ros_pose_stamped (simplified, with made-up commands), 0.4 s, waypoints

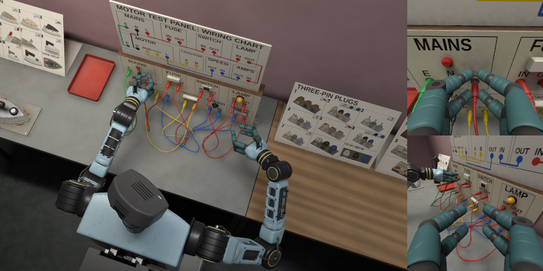R 499 -207 271, 55 79 -29, 82 -57 0, 23, tips 18 -20 131, 19 19 131, -19 19 131, -19 -19 131. L 639 221 197, 96 1 -30, 1 -100 0, 3, tips 19 10 131, 19 -9 131, -19 -11 131, -19 11 131. Base. Camera -128 -243 1682, 38 10 -92, 31 -95 2
right_pose: {position: {x: 0.4988, y: -0.2070, z: 0.2710}, orientation: {x: -0.711, y: -0.372, z: -0.529, w: 0.276}}
right_gripper: {position: 0.0229}
right_thumb: {thumb_x: 0.0185, thumb_y: -0.0197, thumb_z: 0.1314}
right_index: {index_x: 0.0186, index_y: 0.0193, index_z: 0.1312}
right_middle: {middle_x: -0.0186, middle_y: 0.0194, middle_z: 0.1312}
right_ring: {ring_x: -0.0186, ring_y: -0.0190, ring_z: 0.1312}
left_pose: {position: {x: 0.6386, y: 0.2208, z: 0.1967}, orientation: {x: -0.805, y: -0.002, z: -0.593, w: 0.002}}
left_gripper: {position: 0.0030}
left_thumb: {thumb_x: 0.0186, thumb_y: 0.0098, thumb_z: 0.1311}
left_index: {index_x: 0.0186, index_y: -0.0093, index_z: 0.1311}
left_middle: {middle_x: -0.0186, middle_y: -0.0112, middle_z: 0.1315}
left_ring: {ring_x: -0.0186, ring_y: 0.0112, ring_z: 0.1315}
base: {forward: 0.0000, left: 0.0000, turn_left: 0.000}

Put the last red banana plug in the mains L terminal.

right_pose: {position: {x: 0.4993, y: -0.2070, z: 0.2707}, orientation: {x: -0.712, y: -0.372, z: -0.528, w: 0.276}}
right_gripper: {position: 0.0226}
right_index: {index_x: 0.0186, index_y: 0.0191, index_z: 0.1314}
right_middle: {middle_x: -0.0186, middle_y: 0.0200, middle_z: 0.1311}
right_ring: {ring_x: -0.0186, ring_y: -0.0200, ring_z: 0.1310}
left_pose: {position: {x: 0.6513, y: 0.2207, z: 0.1947}, orientation: {x: -0.801, y: -0.004, z: -0.598, w: 0.000}}
left_gripper: {position: 0.0032}
left_thumb: {thumb_x: 0.0186, thumb_y: 0.0086, thumb_z: 0.1310}
left_index: {index_x: 0.0186, index_y: -0.0091, index_z: 0.1309}
left_middle: {middle_x: -0.0186, middle_y: 0.0169, middle_z: 0.1155}
left_ring: {ring_x: -0.0186, ring_y: -0.0169, ring_z: 0.1164}
base: {forward: -0.0002, left: -0.0006, turn_left: 0.000}
